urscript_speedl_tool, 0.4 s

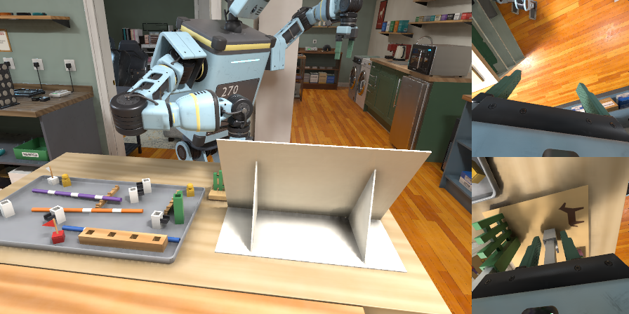R 12 426 882, 0 100 -1, 13 1 99, 39. L 483 109 1411, 0 100 0, 67 0 74, 110. Base. Camera 1339, 0 40 92, 100 -1 0

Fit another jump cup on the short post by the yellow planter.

speedl(in_tool([0.000, 0.000, -0.075, 0.00, 0.00, 0.00]), a=5) # right
rq_move(164) # right
speedl(in_tool([0.000, 0.000, 0.000, 0.00, 0.00, 0.00]), a=5) # left
rq_move(0) # left
set_base([0.000, 0.000, 0.000])
